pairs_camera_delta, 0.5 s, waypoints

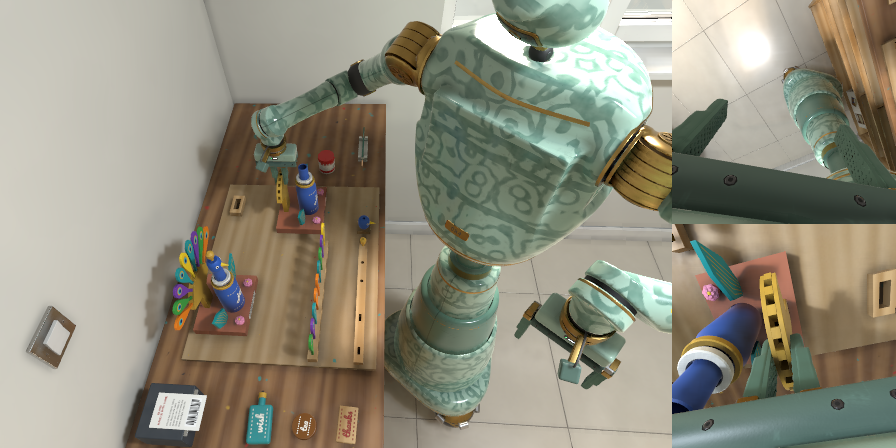R -159 -130 1316, 5 62 78, -100 -3 8, 15. L 358 216 740, 5 60 80, -70 -55 45, 110. Base. Camera 1126, -5 -60 -80

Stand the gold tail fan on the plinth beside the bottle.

R: position x=+0 y=+9 z=+4 rotation rx=+0.3 ry=+0.0 rz=+0.0 grip=+15 | L: position x=+0 y=+1 z=+0 | base forward=+0 left=+0 turn_left=+0.0
